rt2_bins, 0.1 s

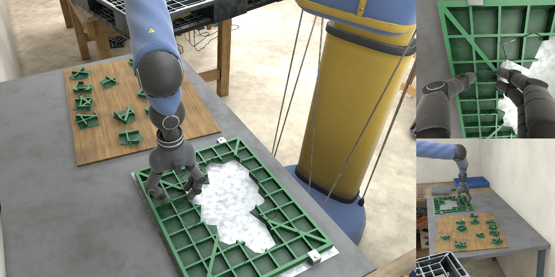R 816 -55 31, -3 0 -100, -90 43 2, 43, tips 0 -33 176, 15 33 177, -15 33 178. Base. Camera 1216 430 754, -55 -52 -65, -68 73 0

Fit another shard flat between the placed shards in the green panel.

0 128 128 128 128 128 128 184 128 125 128 128 130 128 128 131 128 128 128 128
